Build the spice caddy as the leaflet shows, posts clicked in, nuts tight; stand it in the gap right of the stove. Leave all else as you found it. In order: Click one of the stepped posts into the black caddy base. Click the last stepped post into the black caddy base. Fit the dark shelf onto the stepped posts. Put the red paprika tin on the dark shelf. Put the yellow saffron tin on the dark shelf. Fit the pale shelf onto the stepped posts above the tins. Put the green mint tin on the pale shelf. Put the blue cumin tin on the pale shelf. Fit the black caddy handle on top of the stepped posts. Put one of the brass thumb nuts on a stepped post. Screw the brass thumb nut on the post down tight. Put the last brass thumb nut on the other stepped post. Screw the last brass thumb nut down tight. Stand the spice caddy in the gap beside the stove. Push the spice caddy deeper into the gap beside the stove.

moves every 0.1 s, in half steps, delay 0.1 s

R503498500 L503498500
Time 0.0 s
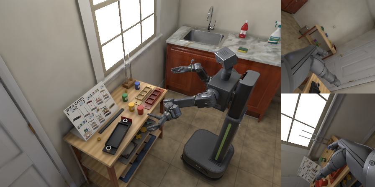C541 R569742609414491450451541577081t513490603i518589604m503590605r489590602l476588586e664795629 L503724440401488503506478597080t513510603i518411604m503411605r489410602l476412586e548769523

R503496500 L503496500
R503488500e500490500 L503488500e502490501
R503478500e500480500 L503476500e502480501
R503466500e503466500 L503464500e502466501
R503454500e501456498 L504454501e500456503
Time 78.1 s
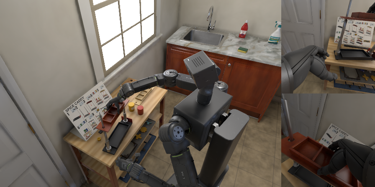C541 R443733471489595471405499532066t513500605i518578606m504578605r489577602l477579590e543686499 L466768401507571570599500490059t512495605i518423606m503423605r490423602l478425592e551733330

Rt499551487l500495502
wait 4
R504496501
hold
hold
R503498502503500500500
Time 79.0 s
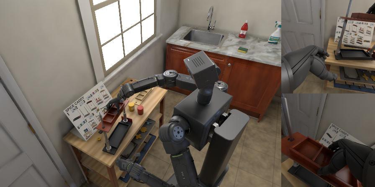C541 R443733471489595471405498532066t513500604i518578606m503578605r489577602l477579590e543687499 L466768401507571570599500490059t512495605i518423606m503423605r490423602l478425592e551733330

R503500502l499496502
R503502502
R503504500500498500500
R503504500500500500500
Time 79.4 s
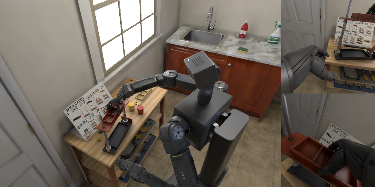C541 R443734472489595472405498532066t513500604i518578606m503578605r489577602l477579590e543687499 L466768401507571570599500490059t512495605i518423606m503423605r490423602l478425592e551733330

R503502500500502500500
R504500501500504500500
R504500501500506500500
R504502501500502500500
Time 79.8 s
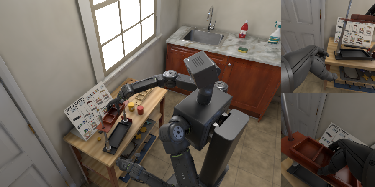C541 R443735472489595472406499533066t513500604i518578606m503578605r489577602l477579590e543687498 L466768401507571570599500490059t512495605i518423606m503423605r490423602l478425592e551733330

R504502501500498500500
R504502501500496500500
R503502500500494500500
R504502498500498500500
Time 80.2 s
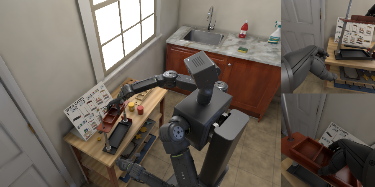C541 R443735472489595472405499533066t512500604i518578606m503578605r489577602l477579590e543687498 L466768401507571570599500490059t512495605i518423606m503423605r490423602l478425592e551733330

R502502497500502500500t501551488m500486499r501492500l499495502
R502504497502504501500
R504504498
R504504501
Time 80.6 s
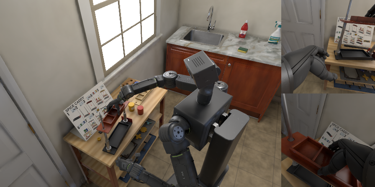C541 R443736472489595472406499533066t513500604i517578606m503578606r489577602l476579590e543688498 L466768401507571570599500490059t512495605i518423606m503423605r490423602l478425592e551733330

R504504501
Rt501552487i500471497r501491500
hold
hold
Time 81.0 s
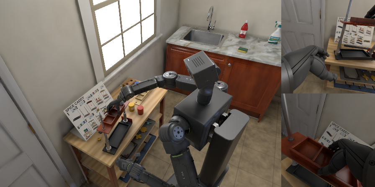C541 R443737472489596473406498533066t513500604i518578606m503578606r489577602l477579590e543689498 L466768401507571570599500490059t512495605i518423606m503423605r490423602l478425592e551733330

hold
R504514501
R504532501
R504556501
R503572500e499552482
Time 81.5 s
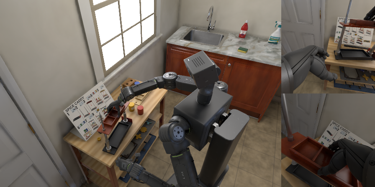C541 R443741472489596473406498533066t513500604i518578606m503578606r489577602l477579590e543690498 L466768401507571570599500490059t512495605i518423606m503423605r490423602l478425592e551733330

R503588500
R503594500
R504588501
R504576501
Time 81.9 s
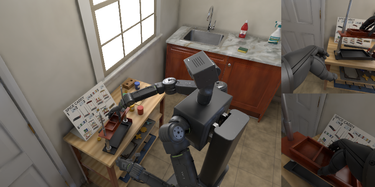C541 R443755472489596473406499533066t513500604i518578606m503578606r489577602l476579591e543699494 L466768401507571570599500490059t512495605i518423606m503423605r490423602l478425592e551733330

R504556498t502551488i500472498l499496501
R504538498500500500500
R504520501
R504508501
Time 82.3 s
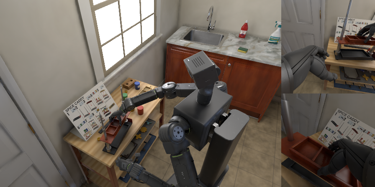C541 R443765472489596473406499533066t513500604i518578606m503578606r489577602l477579590e542705490 L466768401507571570599500490059t512495605i518423606m503423605r490423602l478425592e551733330

Rt501552487i500471497l498495502
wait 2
R503502500t499528498i500485500m500493499r500496500l499498501
Rt501500500i499500500m500499500r500499500l501500500
Rt500499500i500501500m500501500r500501500l500501500
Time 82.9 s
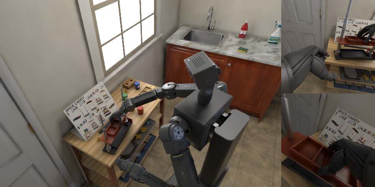C541 R443765472489596473406499533067t513499604i518578606m503578606r490577602l477579590e542705490 L466768401507571570599500490059t512495605i518423606m503423605r490423602l478425592e551733330

Rt500499500i500501500m500502500r500502500l500501499
Rt500499500i500502500m500502500r500502500l499502499
Rt500499500i500503500m500503500r500503500l499503499
Rt499493499i500508499m500508500r500508500l498509496
Ri500507499m500509500l499509495
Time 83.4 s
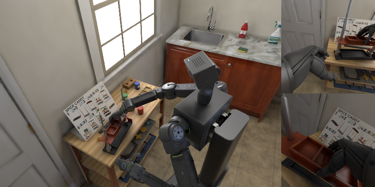C541 R443766472489596473406499533073t514496604i518582605m503581606r489580602l477581590e542706490 L466768401507571570599500490059t512495605i518423606m503423605r490423602l478425592e551733330

Rr500507500
Rr500504500l500503498
Rl500501500
hold
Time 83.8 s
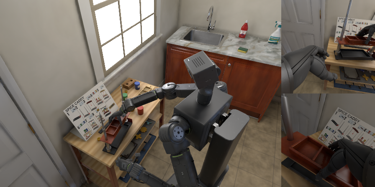C541 R443766472489595472406499533081t513489603i518589604m503590606r489590602l477587586e542706490 L466768401507571570599500490059t512495605i518423606m503423605r490423602l478425592e551733330

hold
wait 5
R505478504t500508502i500495501m500495500r500495500l500497502
R506458509
R508436516i500494501r500496500
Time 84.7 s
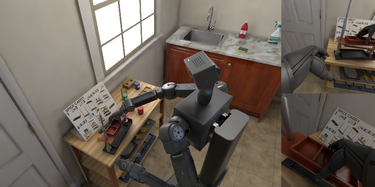C541 R443765472489595472406499533081t513490603i518587605m503589606r489589602l477587586e542705490 L466768401507571570599500490059t512495605i518423606m503423605r490423602l478425592e551733330

R511424518t500503500i500497500m500496500r500496500l500497502
R516424512500500503500t500505501i500498501m500499500e514460542
R521430505501500506500t500520501i500491501m500495500l500498501
R531444495499504509500t500501500i500499500m500500499
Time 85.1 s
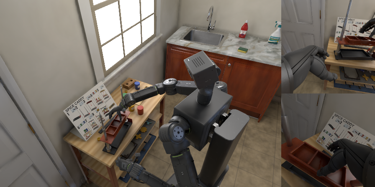C541 R445753474488595473406498533071t513499605i518581606m503583606r489582602l477583588e545698498 L466768401507571570599500490059t512495605i518423606m503423605r490423602l478425592e551733330

R544456490497508515500t500512500i500494500m500496500
R567470489495512521500t500489499i500505499m500501500
R591478497493516530500t500491499
R612488512490520535500m500501500
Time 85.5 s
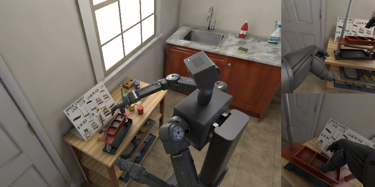C541 R450746473480594473408491537059t513507606i518577606m503581605r489582602l477583589e551698505 L466768401507571570599500490059t512495605i518423606m503423605r490423602l478425592e551733330

R624496530487522535500e636564569
R626506552485520531500e647562557
R620514567484520525500e648552545
R611524583482518519500e646542534
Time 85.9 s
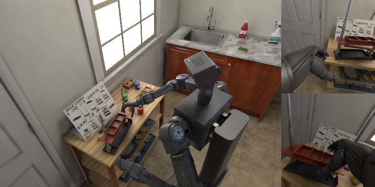C541 R468745478459587471416477549072t513497605i518581606m503582605r489582602l477583589e571707517 L466768401507571570599500490059t512495605i518423606m503423605r490423602l478425592e551733330

R600530594481518516500e638530524
R588538603480518510500e624516516
R577542608480518508500
R568546611479518502500
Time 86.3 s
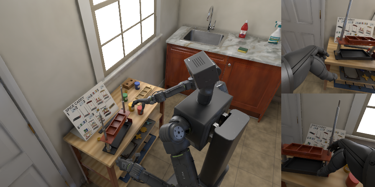C541 R484749492448579467424475560072t513497605i518581606m503582605r489582602l477583589e595713522 L466768401507571570599500490059t512495605i518423606m503423605r490423602l478425592e551733330

R558552614478518499500
R547556616480518498500
R536560617481518496500
R524566616479518495500
